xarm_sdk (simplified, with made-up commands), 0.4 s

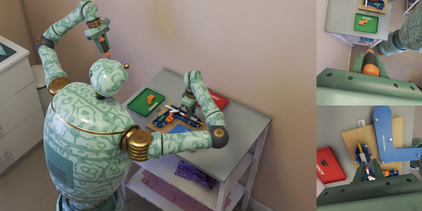R 513 -205 91, -2 0 -100, -100 -8 2, 23. L 448 293 256, 0 -43 -90, -100 0 0, 31. Base. Camera -623 -1019 1514, 53 48 -70, 67 -75 0
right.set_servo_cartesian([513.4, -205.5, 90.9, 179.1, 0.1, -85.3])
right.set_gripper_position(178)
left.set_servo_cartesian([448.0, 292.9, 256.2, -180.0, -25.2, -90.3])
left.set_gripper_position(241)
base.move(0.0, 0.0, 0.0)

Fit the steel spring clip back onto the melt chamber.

right.set_servo_cartesian([534.5, -202.0, 72.1, 179.8, 0.0, -84.5])
right.set_gripper_position(0)
left.set_servo_cartesian([447.8, 292.9, 256.6, -180.0, -25.3, -90.3])
left.set_gripper_position(0)
base.move(0.0, -0.1, 0.0)
